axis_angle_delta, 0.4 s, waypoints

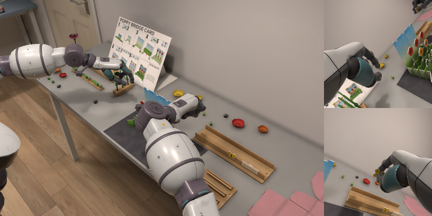R 830 85 183, 50 6 -86, 86 8 50, 0, tips 28 78 139, 30 95 156, 9 55 93. L 721 492 150, 35 -13 -93, -86 33 -38, 0, tips 24 -60 149, 30 -96 155, 8 -54 93. Base. Camera 322 -577 922, 37 67 -64, 85 -52 -4

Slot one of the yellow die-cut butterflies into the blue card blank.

right position: -4.0 9.1 0.9; rotation: 0.17 -0.98 0.01 2.3; gripper: 0.1; thumb: 0.2 0.7 -0.5; index: 0.0 -0.6 0.0; middle: 0.0 0.0 -0.1
left position: 0.0 0.0 0.0; rotation: -0.38 -0.91 -0.16 0.1; thumb: 0.0 -0.1 0.0; index: 0.0 0.0 0.0; middle: 0.0 0.0 0.0
base: 0.0 0.0 0.0
